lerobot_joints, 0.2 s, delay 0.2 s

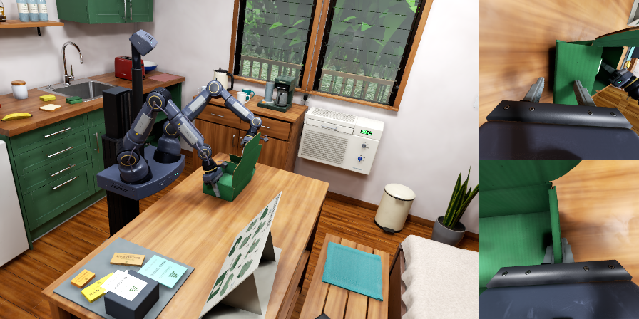R joints -39 38 -30 106 -20 22 31, 526 -110 22, 41 0 -91, -1 -100 0, 9. L joints 22 35 13 83 14 66 -18, 523 211 74, 3 -64 -77, -2 -77 64, 59. Torso joints 441. Base. Camera 1082 -1385 899, -31 84 -44, 92 39 10
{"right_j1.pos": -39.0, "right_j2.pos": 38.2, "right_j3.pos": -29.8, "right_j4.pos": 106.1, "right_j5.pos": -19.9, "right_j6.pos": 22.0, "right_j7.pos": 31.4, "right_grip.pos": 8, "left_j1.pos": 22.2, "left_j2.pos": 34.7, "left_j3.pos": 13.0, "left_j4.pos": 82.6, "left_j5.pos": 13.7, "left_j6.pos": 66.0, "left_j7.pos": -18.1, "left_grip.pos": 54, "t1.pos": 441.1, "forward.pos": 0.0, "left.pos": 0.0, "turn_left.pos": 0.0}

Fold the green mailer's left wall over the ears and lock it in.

{"right_j1.pos": -39.7, "right_j2.pos": 40.1, "right_j3.pos": -31.6, "right_j4.pos": 107.8, "right_j5.pos": -20.7, "right_j6.pos": 17.2, "right_j7.pos": 33.0, "right_grip.pos": 0, "left_j1.pos": 16.0, "left_j2.pos": 34.2, "left_j3.pos": 13.9, "left_j4.pos": 86.1, "left_j5.pos": 13.9, "left_j6.pos": 60.8, "left_j7.pos": -12.2, "left_grip.pos": 54, "t1.pos": 439.9, "forward.pos": 0.0, "left.pos": -0.2, "turn_left.pos": 0.0}
